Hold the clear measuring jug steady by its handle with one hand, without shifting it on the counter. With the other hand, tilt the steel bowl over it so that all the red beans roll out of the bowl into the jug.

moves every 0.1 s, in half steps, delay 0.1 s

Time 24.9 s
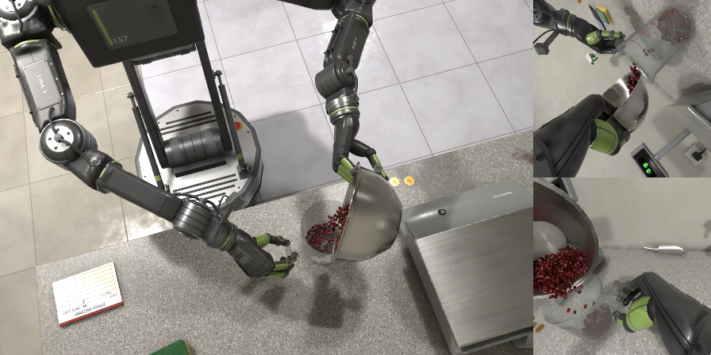C567 R497741312568567530541500409017t515531625i521562625m504563625r488557622l472559610e387700357 L541704336575505434566484573000t515463623i521451624m504452624r487447621l472440609e537714457

hold
Li498515493l500502500
hold
hold
hold
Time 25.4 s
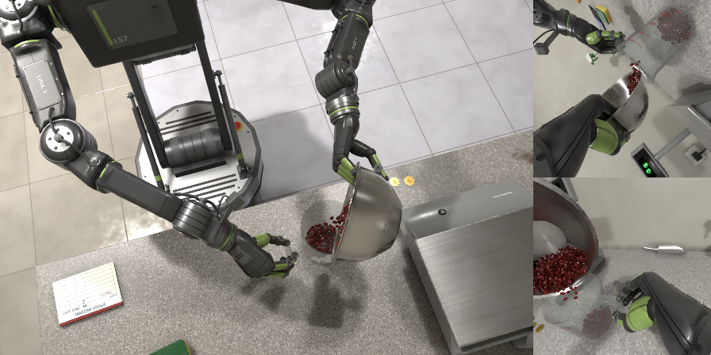C567 R497741312568567530541500409017t515531625i521562625m504563625r488557622l472559610e387700357 L541705336575505434566484573000t515463623i522452624m504452624r487447621l472440609e537714457

hold
hold
hold
hold
Lt505466482l499503500
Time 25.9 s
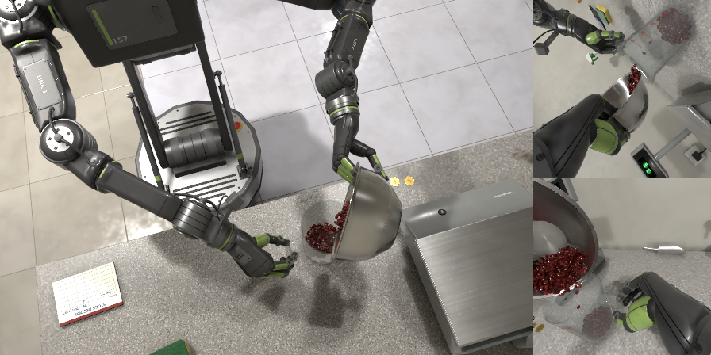C567 R497741312568567530541500409017t515531625i521562625m504563625r488557622l472559610e387700357 L541705336575505434566484573000t515463623i522452624m504452624r487447621l472440609e537714457

hold
hold
hold
Ll500503499
hold
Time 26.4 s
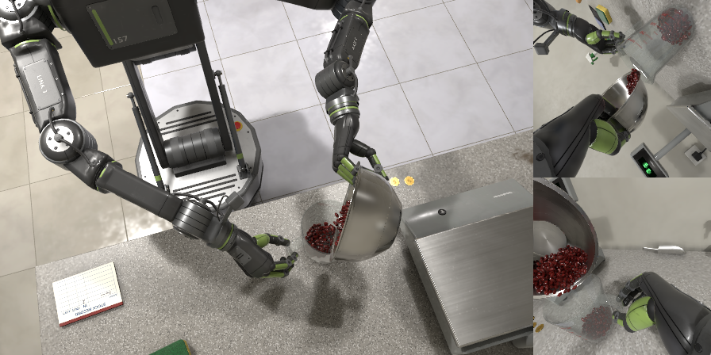C567 R497741312568567530541500409017t515531625i521562625m504563625r488557622l472559610e387700357 L541705336575505434566484573000t515463623i522451624m504452624r488448621l472441609e537714457

hold
hold
hold
hold
hold
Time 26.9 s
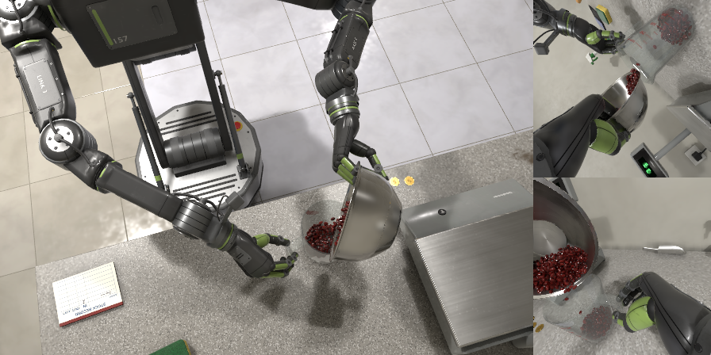C567 R497741312568567530541500409017t515531625i521562625m504563625r488557622l472559610e387700357 L541705336575505434566484573000t515464623i522451624m504452624r488448621l473442609e537714457

hold
hold
Rt499506498
hold
hold
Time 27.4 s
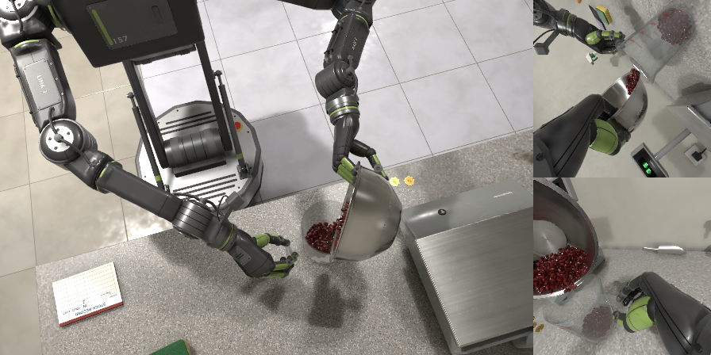C567 R497741312568567530541500409017t515531625i521562625m504563625r488557622l472559610e387700357 L541705336575505434566484573000t515464623i522451624m504452624r488448621l473442609e537714457

L494494503499500499500
L493494501
L493492501497500497500
L493492501
L490492501497500497500
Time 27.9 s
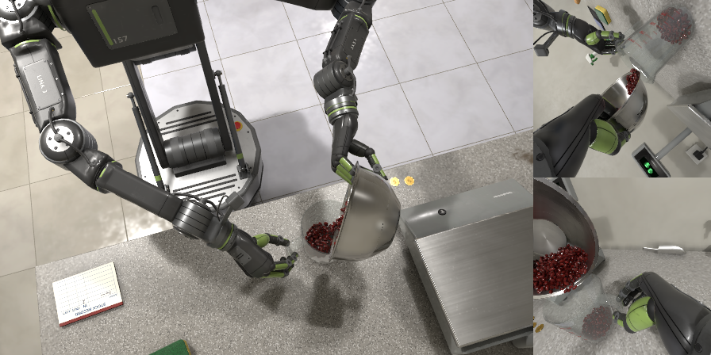C567 R497741312568567530541500409017t515531624i521562625m504563625r488557622l472559610e387700357 L541704336575503434566483573000t515464623i522451624m504452624r488448621l473442609e537714456

L490490501496500496500
L490490501496500496500
L490492501497500494500
L490492501497500494500
L490490501496500496500
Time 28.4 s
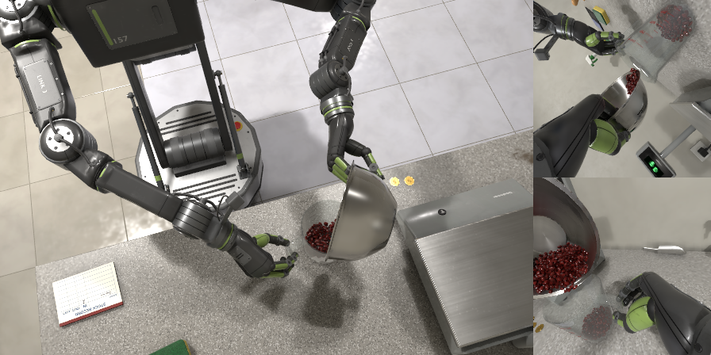C567 R497741312568567530541500409017t515531624i521562625m504563625r488557622l472559610e387700357 L539703336575499434565481574000t515464623i522452624m504452624r488448621l473442609e537715456

L490492501497502497500
L490492501497502497500
L491492503497500494500
L491494503497500494500
L491494503496500496500
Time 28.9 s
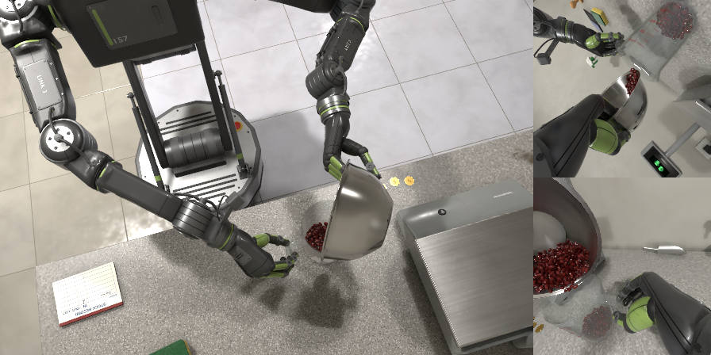C567 R497740312568567530541500409017t515531624i521562625m504563625r488557622l472559610e387700357 L537702336574495433565479573000t515464623i522451624m504452624r488448621l473442609e537715455

Rt501506499i499498499 L493494504496500496500
L494494503496500496500
L493492501496500496500
L491492503497500494500
L491494503
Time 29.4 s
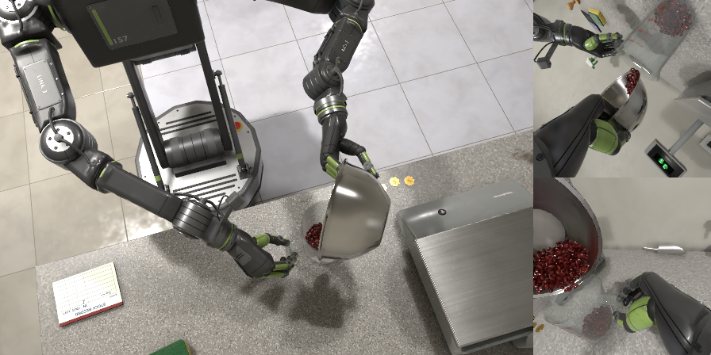C567 R497740312568567530541500409017t515531625i520562625m504563625r488557622l472559610e387700357 L536701336574490433563477574000t515464623i522451624m504452624r488448621l473442609e536717455

L493496501497500497500
L493494501496500496500
L493494504497500494500
L493494504497500494500
L494496503
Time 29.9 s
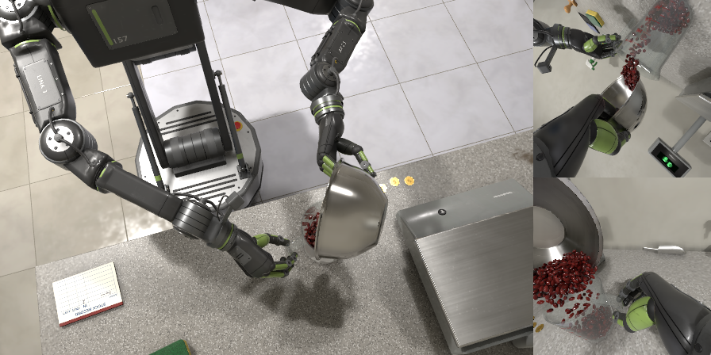C567 R497740312568567530541500409017t515531625i520562625m504563625r488557622l472559610e387700357 L535701337573487433562475574000t516464623i522451624m504452624r488448621l473443609e536717455

L493496501497500497500
L491496503497500494500t505466482i497516492m501510494r501506497l500502500
L491496503497500494500
L491494503496500496500
L491494503497500494500i497516491m499508496l499502499
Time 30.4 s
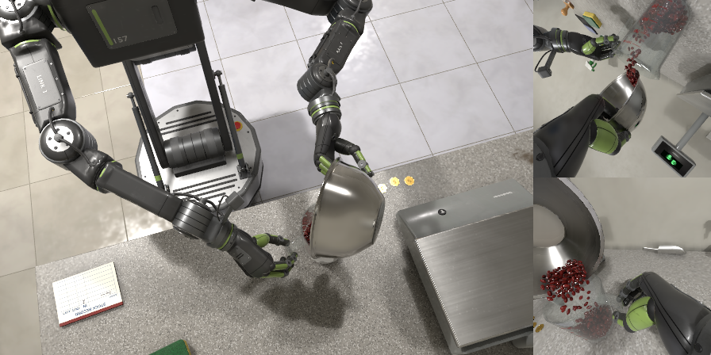C567 R497740312568567530541500409017t515531625i520562625m504563625r488557622l472559610e387701357 L533700337573482434561473574000t516463623i522451624m506452624r488449621l473444609e535719455

L490496504497500494500
L490496504496500493500
L490496504496500493500m500509495l500501500
L490496504497500491500
L487496504497500491500m502511493
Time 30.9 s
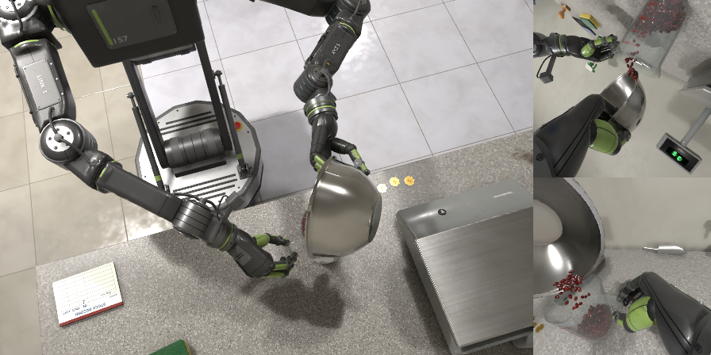C567 R497740312568567530541500409017t515531625i520562625m504563625r488557622l472559610e387701357 L532700338571477434559471575000t516463623i522451624m503452624r488449620l473444608e535720456

L487496504496500490500m503512492l500501500
L487496504496500490500
L489496503497500491500m502511493
Lm501509494
L496496501499500499500
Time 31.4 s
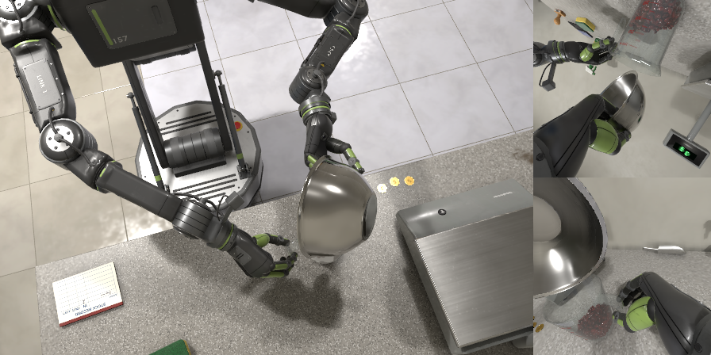C567 R497740312568567530541500409017t515531625i520562625m504563625r488557622l472559610e387701357 L529700338569469435557467575000t516463623i522451624m504453624r488450620l473445609e534722456

hold
L497496503i497517491m502511493l499501500
hold
hold
L503496500501500504500m501509495r500504498l500502500
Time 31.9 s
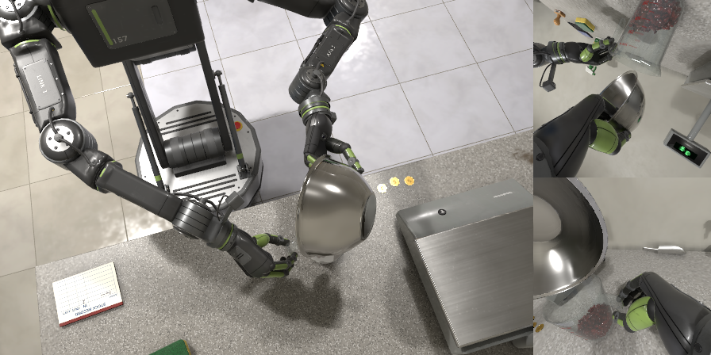C567 R497740312568567530541500409017t515531625i520562625m504563625r488557622l472559610e387701357 L529700338569469435557467576000t517463623i522451624m505453623r488450620l473445609e533722456

L509496497501500510500
L518496493504500518500
L527498488508500526500t504466481m503512492r501503499l500502499
L533498485510500530500
L536498485511500534500
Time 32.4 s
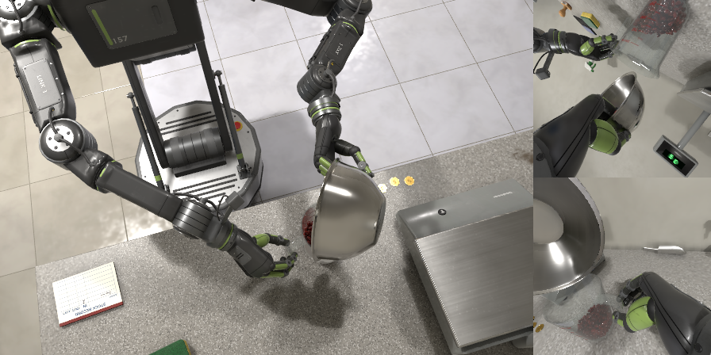C567 R497740312568567530541500409017t515531625i520562625m504563625r488557622l472559610e387701357 L535701336573484433562473574000t516463623i521451624m503453623r487450620l473447609e535719455

L537498486511500537500m501509495r501504498
L535498488510500535500
Rt499506498 L534496489511500534500t503466482m500508496l499501500
L533496490512500535500m499506497
L533496490510500535500
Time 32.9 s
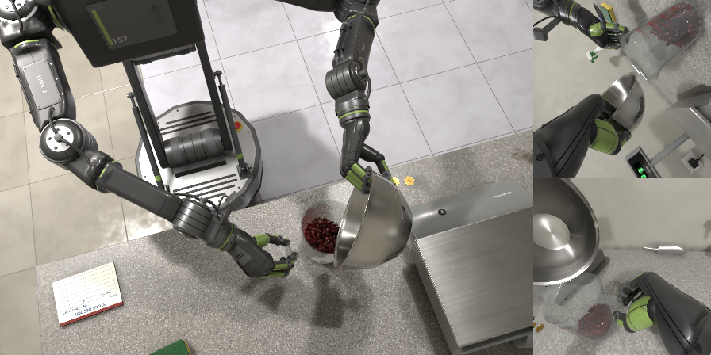C567 R497740312568567530541500409017t515531625i520562625m504563625r488557622l472559610e387700357 L546702331572520434569488572000t517463623i522451624m504453624r488450620l473446609e539709451

L533498490510500535500m501510494r500503498l500502499
L530496490511500534500m500509495
Rt500505499i500499500 L524496493512502535500
Rt500502500m500499500 L506496509512506533500m499506497r500502499
Rt500499500i500501500m500501500r500501500l500501500 L484496527512510530500m497503499
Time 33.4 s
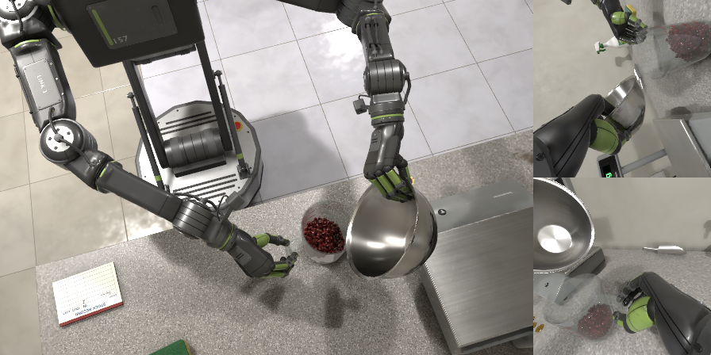C567 R497741312568567530541500409017t515530625i520562625m504563625r488557622l472559610e387700357 L553704330559550437572503570000t517463623i522450625m507453624r488451620l473447608e539705446

Rt500497500i500504500m500504500r500504500l500504500 L457496548512514524500i498519490m498504498
Rt500495500i500506500m500506500r500506500l500506500 L434498562514518517500t502467482m500509495
Rt500488499i500512500m500512500r500518500l500517500 L423500567514522514500
R494494503t500490500i500509500m500509500l499514500 L419500566513522513500
R489488500t500494500l500510499 L419502560511520511500
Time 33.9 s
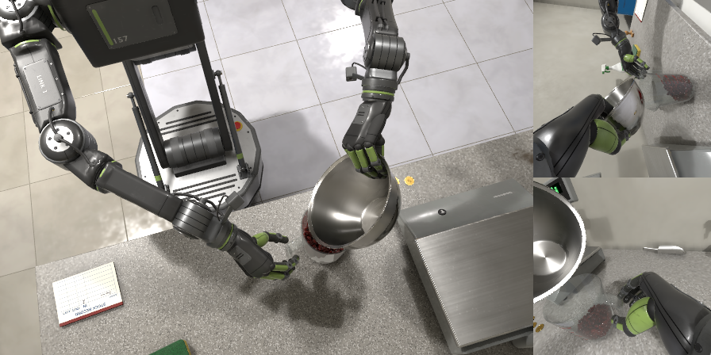C567 R497740312568567530541500409036t515522624i520572625m504573626r487570622l472572610e387700357 L538705343540566436581507558000t517462622i520449625m505452624r487450620l473447608e541701455

R479480496r500503499 L417502559514522511500
R468468490 L416504557514522511500
R456452487 L413506554513520513500
R452432494 L412508550515518513500
R450418504 L412508547515518513500
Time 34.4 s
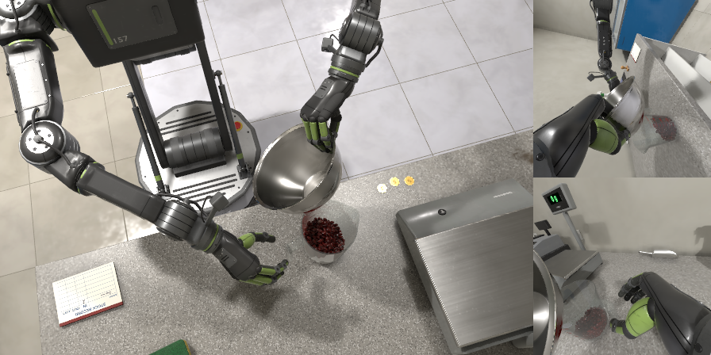C567 R488730310568567530540500408042t515518625i521575625m504576626r487576621l472577609e377694353 L512708360519578441590510542000t517462622i520449625m505452624r487450620l473447608e541695465

R455416508e452444485 L409512544517518514500
R462424509 L408516540517518514500
R474444508 L406518533517516514500
R483468505 L408520526517514514500t501468482m500509494r501501500
R491484503 L406524516518512513500
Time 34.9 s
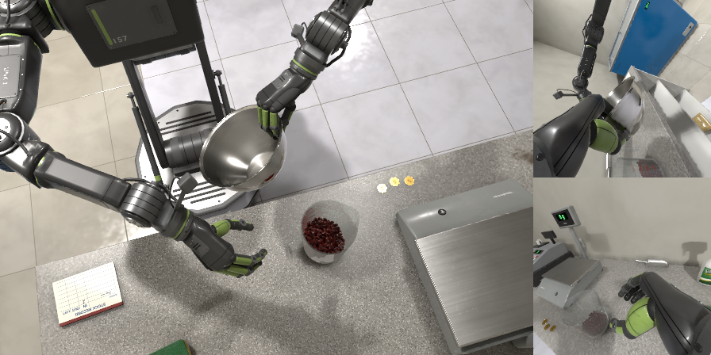C567 R480714311568567530540500408042t515518625i521575625m504576626r487576621l472577609e367684350 L489713370501587451594515530000t517462622i520449625m505452624r487450620l473447608e541698463

L405528509518510513500m501510493
L407532499517506514500m503512492
R497498503 L411536486517502514500
L417540469515496516500m501511493
L426546455515492516500m501510494
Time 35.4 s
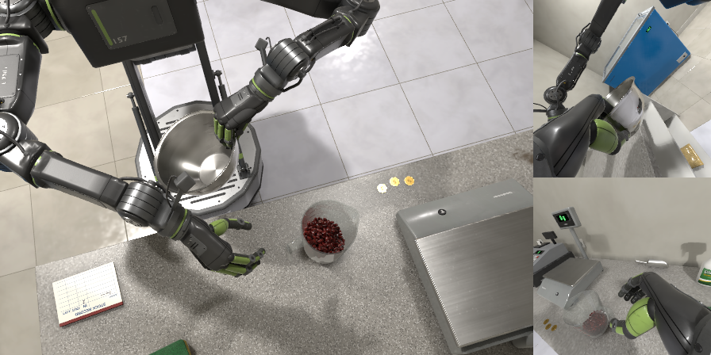C567 R480713311568567530541500409042t515518625i521575625m504576626r487576621l472577609e366683350 L462724368486594469593523529000t516462622i519449625m505453624r488450620l473447608e536713440

L440548441513486516500e461544437
L453546429508482514500m500509495e461540446
L467544420506480514500e462534453
L477544416504476513500
L488542414500474511500
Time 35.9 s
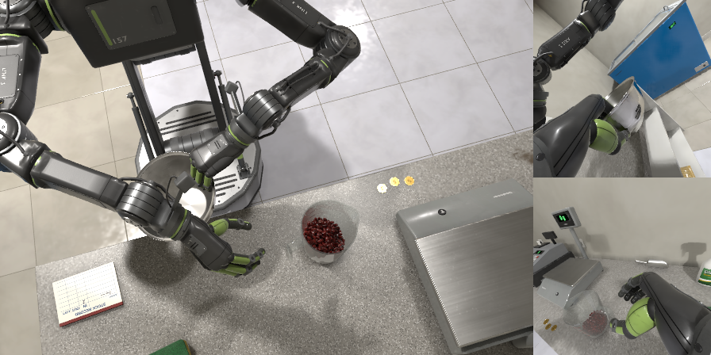C567 R480713311568567530541500409042t515518625i521575625m504576626r487576621l472577609e366683350 L450738348478595476583531547000t516462622i519449625m505452624r488450620l473447608e525723425

L495544412498474510500
L501546415496474510500
L505546419494474508500
L506542435496480507500
L506534455496486504500
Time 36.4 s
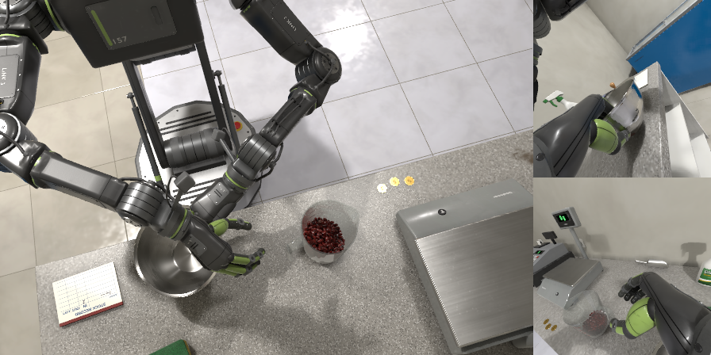C567 R480713311568567530541500409042t515518625i521575625m504576626r487576621l472577609e366683350 L450751326476592470568538563000t516462622i519449625m505452624r488450620l473447608e515731418

L507528470496490501500
L506522483497492500500t501468483i500521489m500509494
L501512493
Lm501511493
Lm502512492
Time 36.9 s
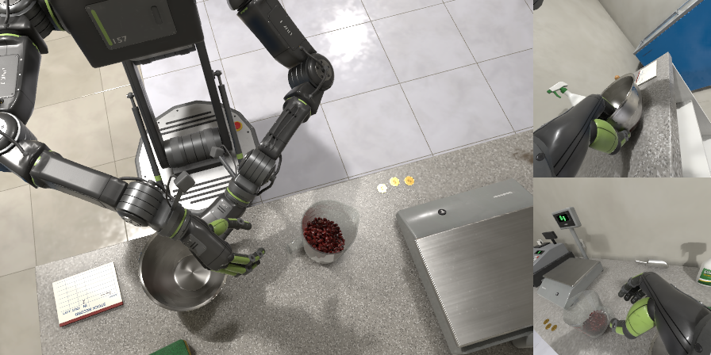C567 R480713311568567530541500409042t515518625i521575625m504576626r487576621l472577609e366683350 L451755321477592467564540566000t515462622i520449625m503452624r488450620l473448608e512733417

R497498503 Lr500500501l499501500
hold
Lm501510494r500501500
R499498501
hold
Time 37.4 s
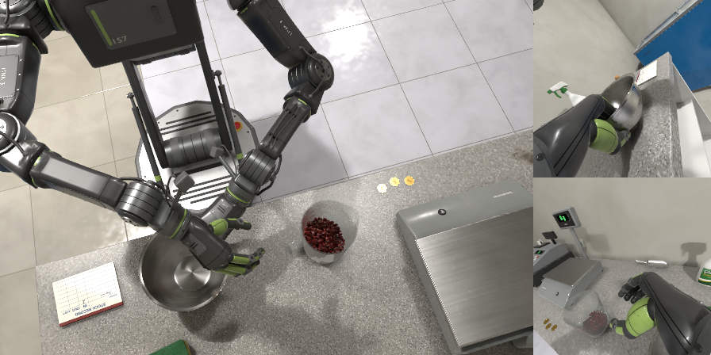C567 R479713311568567530541500409042t515518625i521575625m504576626r487576621l472577609e366683350 L451755321477592467564540566000t515462622i520449625m502453624r488450621l472448608e512733417

Lm503513492r500502499l500501500
hold
hold
R491496503 L499504501m501511493r500501500l499501500
R483492505 L499510501t500475489i500516492m501508495
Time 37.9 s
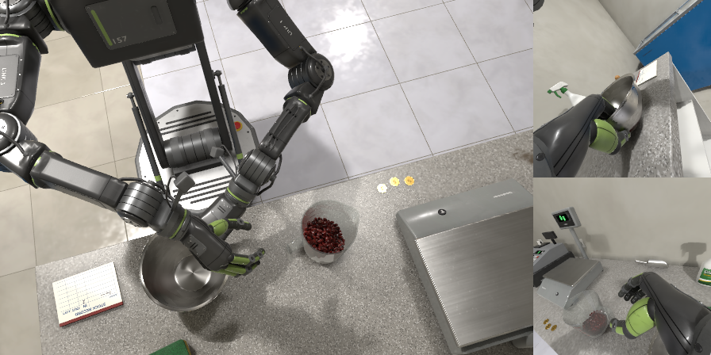C567 R479713311568567530541500409042t515518625i521575625m504576626r487576621l472577609e366683350 L451756321477591467564540566000t516462622i520450625m505452624r488451621l472449608e512733417

R467486507 L499510501t500491497i500505498m500503499l500501500
R453482509 L499506501503500500500t500501500i500498500m499500500r500498500l500498500
R439478509 L499496501t500503500i500496501m499497500r500496500l500496500
R429474513 L499478504t500504500i500493500m499493500r500493500l499493500
R426468516 L501454510t499518500i500476500m499480500r500483501l499481501
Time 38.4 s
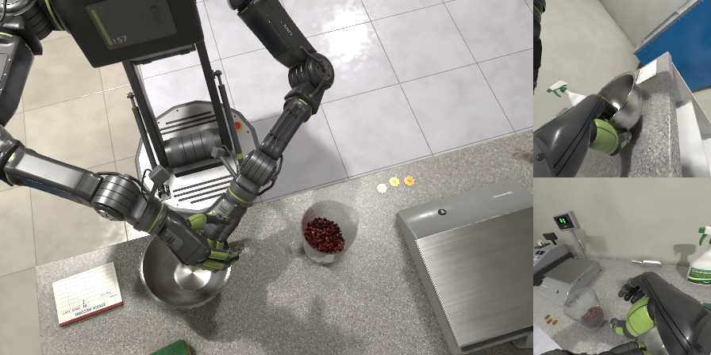C567 R466708313568567530540500408042t515518625i521575625m504576626r487576621l472577609e351680350 L451755321477592468564539566004t516466623i519445625m505449624r488447621l472445608e513733417

R425466518 L505434517t499519501i501479500m499478500r500480501l499480502
R425468518 L510424518t499513501i501484500m500484501l500482501
R425470518 L511420520m500490501r500489500l501490499
R426470516 L515418524l501495499
R429472513 L520418528
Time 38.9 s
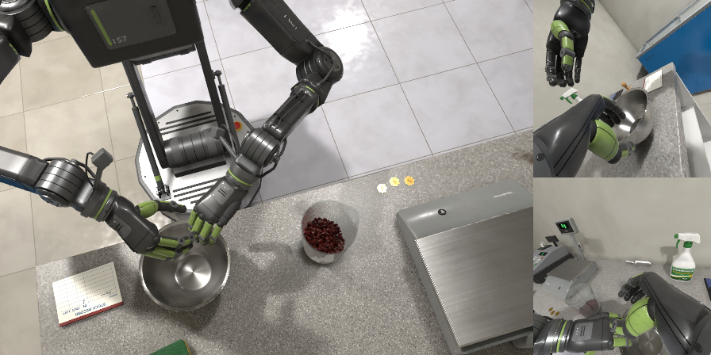C567 R447701316568567529540499408042t515518625i521575625m504576626r487576621l472577609e335678353 L453737325477592468564540566044t515484624i520423625m504425625r487425622l472422609e517727417

R439474512 L522420531
R452480511 L522428531
R467486510 L517448523
R480490505 L510468516
R491494503 L504486507
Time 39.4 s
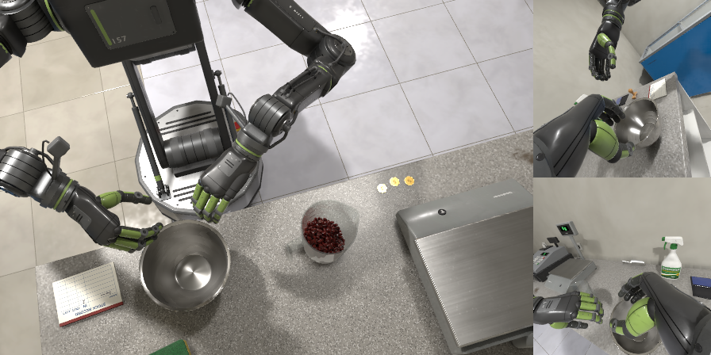C567 R434696319568567530540499408042t515518625i521575625m504576626r487576621l472577609e322677358 L459719332477592468564540566045t515484624i521423625m504424625r487423622l472421609e523719419

hold
L500498503
hold
hold
hold
hold
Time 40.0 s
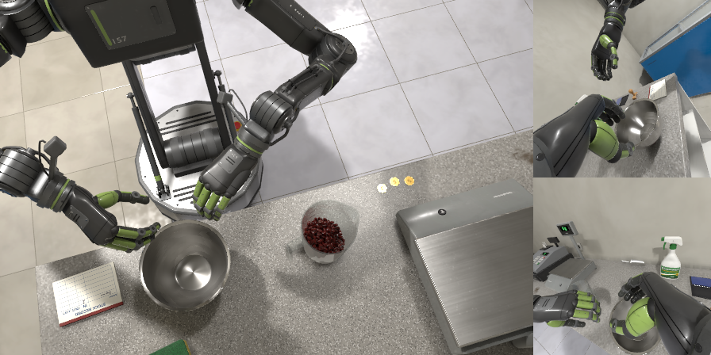C567 R433695319568567530541500409042t515518625i521575625m504576626r487576621l472577609e321677359 L459718333477592468564539566045t515484624i521423625m504424625r487423622l472421609e524718419

R501498504 L501500501
hold
hold
hold
hold
hold
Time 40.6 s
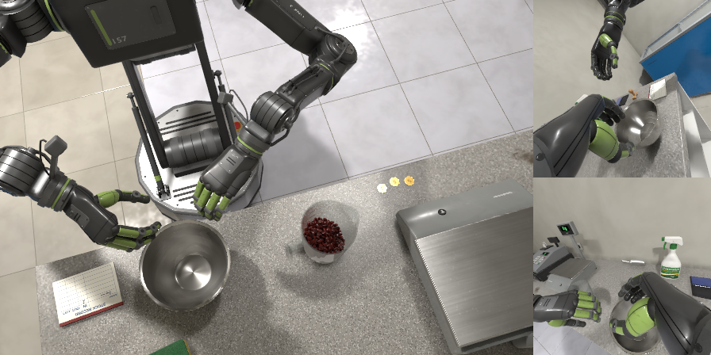C567 R433695319568567530541500409042t515518625i521575625m504576626r487576621l472577609e321677359 L459719333477592468564539566045t515484624i521423625m504424625r487423622l472421609e524718419

hold
hold
hold
hold
hold
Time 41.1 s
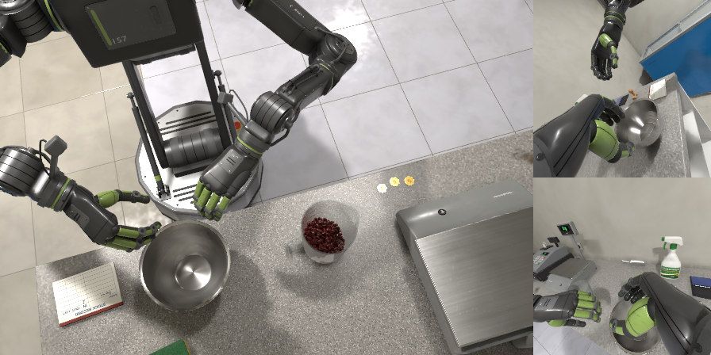C567 R433695319568567530541500409042t515518625i521575625m504576626r487576621l472577609e321677359 L459719333477592468564539566045t515484624i521423625m504424625r487423622l472421609e524718419

done
